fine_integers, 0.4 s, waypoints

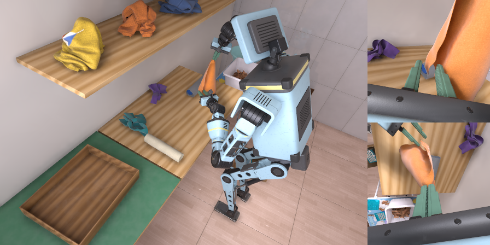R 460 -72 389, 29 -12 -95, 87 45 21, 2. L 475 -15 153, 84 -53 -12, -53 -85 -1, 26. Base. Camera -97 1198 1149, 35 -63 -69, -82 -57 10
46007,-7170,38927,14953,24028,774,169,47505,-1491,15301,20304,-5903,17990,2595,0,0,0

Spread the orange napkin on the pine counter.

46010,-7176,38929,14964,24022,773,0,47121,-2109,15315,20308,-5904,17990,0,1,1,0
